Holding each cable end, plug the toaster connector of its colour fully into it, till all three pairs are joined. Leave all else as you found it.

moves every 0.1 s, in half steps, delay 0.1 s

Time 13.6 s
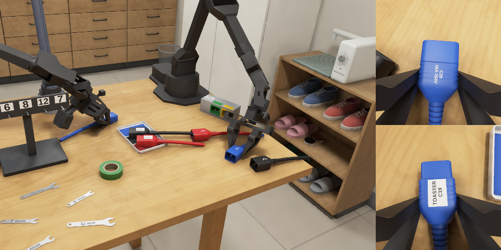C530 R448656509537585538572499431035 L551654473469585457417499556037

R505482507501498496500 L494378489491504495500
R508460509502498494500 L469382508493508496500
R513438509502498491500 L441400531495514496500
R516422500502504491500 L406426553495520496500
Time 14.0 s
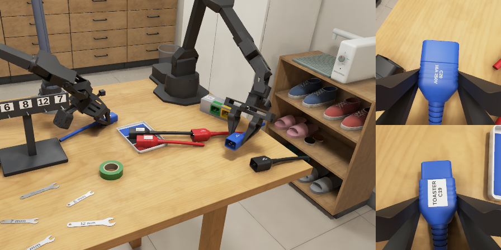C530 R448656509537585538573500431035 L548640475469585457419500559037

R520410486502510491500 L377452571495526496500
R526404464501520490500 L360468582494530495500
R529406443501530490500 L353476587494532495500
R535408427499536489500 L346482591494532495500
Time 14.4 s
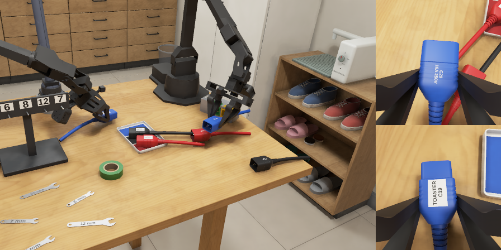C530 R448650507538586535567500426035 L527636487464585462428500570037

R537410418499538489500 L344486594495532496500
R539414425499532489500 L344490594495532496500
R538418438499526489500 L349494588495530496500
R534434458499518492500 L359498571495526496500
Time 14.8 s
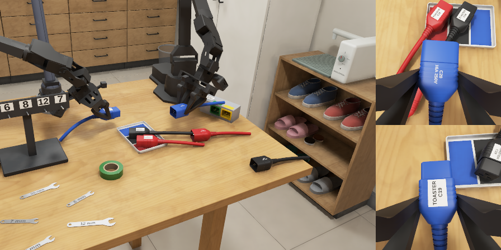C530 R452644498545585527553499415035 L503635502459586469442502581037

R529450475500510494500 L367504546497522497500
R523458491 L380512510
R518466497500502494500 L395518480497508500500
L415516466498504499500
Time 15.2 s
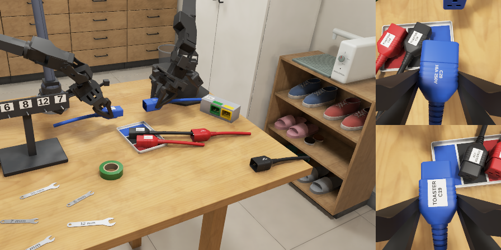C530 R454641495545586524550498413035 L483638507457586473450502587037

L435506462
L454492465
L471486472
hold
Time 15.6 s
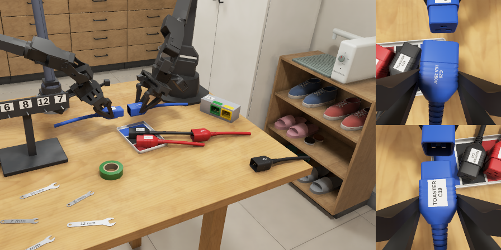C530 R455641495545586524550498413035 L475640504458587475451501587037

L490486484
hold
R511472502
R511470502 L495486485
R517462502505504491500 L492482485495496503500
R520454501506506490500 L490478484495494506500
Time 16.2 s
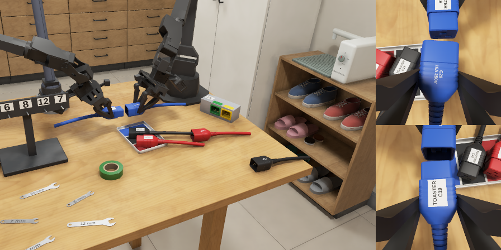C530 R455641495545586524550498413035 L474640504458587475451501587037

R523452501508508488500 L488476484495492509500
R523454501508510488500 L486474483495492509500
R521456500
L492478485495496506500
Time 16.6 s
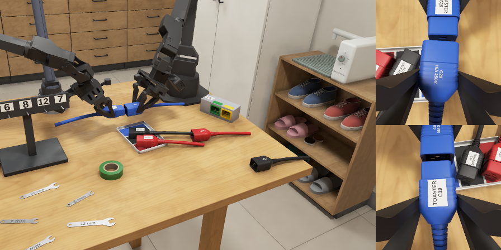C530 R456640495547585524546499411035 L473639503456586474448499585037

hold
hold
hold
R511468499 L496480486
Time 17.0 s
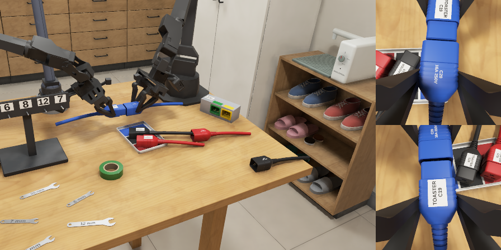C530 R456640495548584524546500411035 L473639503455585474447498585037

R510472498 L495480488493502502500
R510468498501502493500 L493478486
R508466499 L492478485
R508462499 L490476484492500501500
R510458501501500493500 L489476482
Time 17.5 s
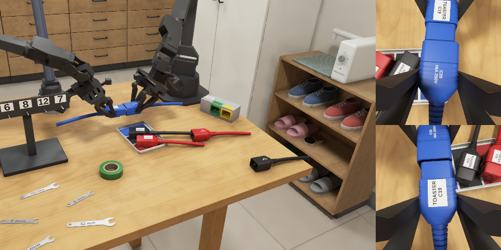C530 R456640495548585524545499411035 L472639503455585474447498585037

R513456503 L489476482
R513454503 L489474482
L489476482492500503500
hold
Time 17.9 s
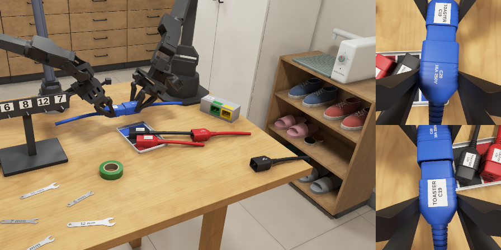C530 R456639495547585523545499411035 L472638502456586473447499585037

hold
R512458511 L478478483493502505500
R511456518504498490500 L463478481
R512456523 L455478479493504505500
R512454529505496488500 L452476479493506505500
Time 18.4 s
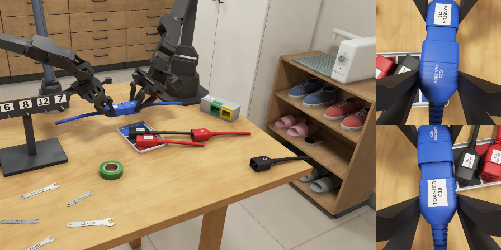C530 R456639495547585523545499411035 L471638502455585473446499584037

R514450539506496484500 L447472478489508506500
R517446547507494482500 L442466481
R518442555 L438464483488508508500
R517438563507492480500 L431460482486512509500
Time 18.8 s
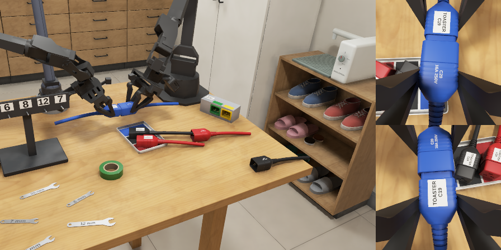C530 R456639495547585523546499411035 L469638501456586474447499585037

R519438564506486478500 L431458482485518508500
R519436567504482477500 L431458482481522507500
R519436567504482477500 L432458483481522507500
L431456485482518508500
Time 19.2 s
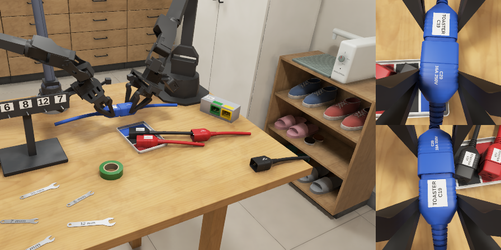C530 R456639494546586523548497413035 L468639500456586474449500586037

R519436570513500482500 L432456486489504512500
R519436570520510486500 L432456486497494516500
R519436570520512486500 L432456486497492516500
L434456485493500515500
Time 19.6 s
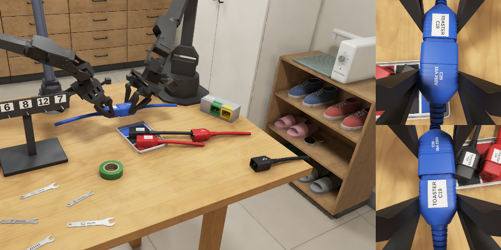C530 R456640494546586523545499411035 L468639500456586474446498584037

R519436567508488478500 L434456485484516510500
R520436565501476474500 L435454483476526506500
R520436565500474473500 L435454483476528506500
R520436565504484477500 L435456483481520507500
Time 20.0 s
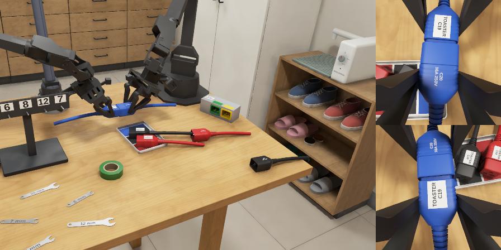C530 R456640495546586523548498412035 L467639500456586474448499586037

R520436565511500481500 L436456482489504512500
R519436564519510485500 L438456483495492514500
R520436565519512485500 L437456485497492516500
R519436564516504482500 L437456485
